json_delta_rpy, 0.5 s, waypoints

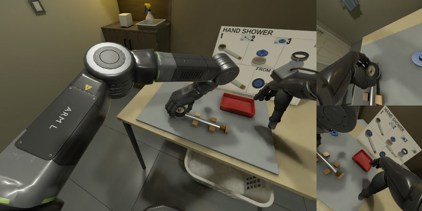R 491 -233 139, 0 0 -100, 100 0 0, 96, tips 15 -12 123, 21 106 124, 4 106 125, -13 107 122, -28 104 102. L 522 27 49, 1 0 -100, 21 -98 0, 52, tips 14 -14 124, 21 -82 125, 4 -80 125, -12 -75 122, -28 -77 109. Base. Camera 172 18 430, 67 20 -71, 23 -97 -5

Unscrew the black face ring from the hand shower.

{"right": {"position": {"x": -0.4, "y": 0.0, "z": 0.2}, "thumb": {"thumb_x": 0.0, "thumb_y": 0.1, "thumb_z": 0.0}, "index": {"index_x": 0.0, "index_y": -0.1, "index_z": 0.0}, "ring": {"ring_x": 0.0, "ring_y": -0.1, "ring_z": 0.0}}, "left": {"position": {"x": -1.8, "y": 0.4, "z": -1.0}, "rotation": {"roll": 0.0, "pitch": 0.6, "yaw": 6.1}, "grip": 0.55, "thumb": {"thumb_x": 0.5, "thumb_y": 1.3, "thumb_z": 0.0}, "index": {"index_x": 0.1, "index_y": -1.0, "index_z": 0.0}, "middle": {"middle_x": 0.0, "middle_y": -0.9, "middle_z": 0.0}, "ring": {"ring_x": 0.0, "ring_y": -0.2, "ring_z": 0.0}, "little": {"little_x": 0.1, "little_y": -0.2, "little_z": 0.2}}, "base": {"forward": -0.1, "left": 0.0, "turn_left": 0.0}}
